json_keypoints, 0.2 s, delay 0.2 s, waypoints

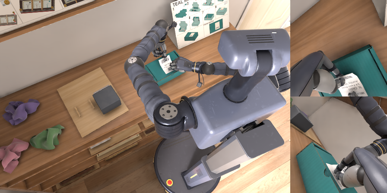R 468 -3 76, 51 44 -74, 34 69 64, 0, tips 10 48 121, 17 53 126, 7 44 67, -10 41 60, -22 41 54. L 542 10 94, -66 -13 -74, -67 -33 66, 0, tips 16 -38 124, 18 -48 125, 6 -45 63, -10 -43 56, -22 -42 51. Base. Camera -151 394 1171, 41 -15 -90, -37 -93 -1
{"right": {"points": [407.0, -55.5, 165.2, 465.0, -10.1, 69.9, 471.7, 3.7, 82.7], "thumb": [10.1, 48.2, 121.0], "index": [17.3, 53.0, 125.8], "middle": [6.6, 43.8, 67.4], "ring": [-10.2, 41.3, 60.2], "little": [-21.7, 40.5, 54.3]}, "left": {"points": [621.4, 25.2, 182.6, 535.2, 6.7, 100.5, 548.7, 13.3, 87.3], "thumb": [15.8, -37.6, 124.0], "index": [17.6, -47.9, 124.6], "middle": [6.1, -44.9, 63.2], "ring": [-10.2, -43.3, 55.5], "little": [-22.0, -42.0, 50.6]}, "base": [0.0, 0.0, 0.000]}

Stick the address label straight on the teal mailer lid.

{"right": {"points": [408.9, -55.9, 157.4, 466.5, -11.2, 61.6, 473.5, 3.1, 74.7], "thumb": [15.6, 47.2, 122.0], "index": [17.7, 45.0, 122.8], "middle": [6.7, 43.8, 64.4], "ring": [-10.1, 42.2, 57.4], "little": [-21.6, 41.6, 52.6]}, "left": {"points": [621.7, 26.2, 182.8, 535.5, 7.7, 100.8, 549.0, 14.3, 87.5], "thumb": [18.3, -49.9, 119.1], "index": [18.3, -43.3, 122.3], "middle": [6.1, -45.0, 63.1], "ring": [-10.3, -43.6, 55.4], "little": [-20.9, -40.2, 52.0]}}
